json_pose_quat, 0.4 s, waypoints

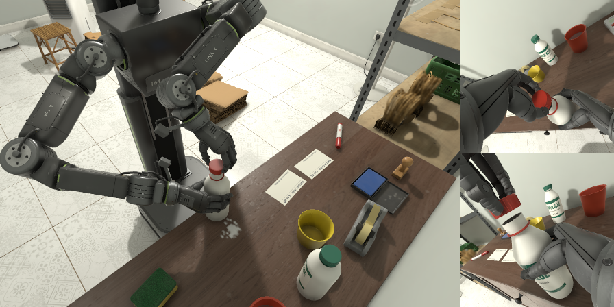R 509 -129 910, -2 92 -38, 100 2 0, 63, tips 13 2 106, 18 79 107, 4 76 105, -10 77 102, -24 78 91. L 510 -135 1015, 0 0 -100, -92 -38 0, 32, tips 13 -19 104, 18 -63 105, 4 -63 105, -10 -57 102, -23 -59 92. Camera 862 -411 1536, -50 46 -73, 67 74 1
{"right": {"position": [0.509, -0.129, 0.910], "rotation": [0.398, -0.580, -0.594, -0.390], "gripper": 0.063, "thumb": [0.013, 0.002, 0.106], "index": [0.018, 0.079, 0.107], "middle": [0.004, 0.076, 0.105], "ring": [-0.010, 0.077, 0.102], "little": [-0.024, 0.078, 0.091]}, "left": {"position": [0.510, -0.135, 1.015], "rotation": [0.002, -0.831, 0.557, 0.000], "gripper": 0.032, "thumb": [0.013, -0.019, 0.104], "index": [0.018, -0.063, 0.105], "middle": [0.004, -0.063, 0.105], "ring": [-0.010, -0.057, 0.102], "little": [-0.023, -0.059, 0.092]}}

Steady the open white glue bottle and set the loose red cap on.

{"right": {"gripper": 0.049, "thumb": [0.011, 0.029, 0.105], "index": [0.018, 0.069, 0.108], "middle": [0.003, 0.063, 0.104], "ring": [-0.010, 0.068, 0.102], "little": [-0.024, 0.078, 0.090]}, "left": {"position": [0.507, -0.135, 1.009], "rotation": [-0.011, -0.831, 0.557, -0.003], "gripper": 0.017, "thumb": [0.016, -0.048, 0.093], "index": [0.017, -0.044, 0.100], "middle": [0.004, -0.051, 0.101]}}
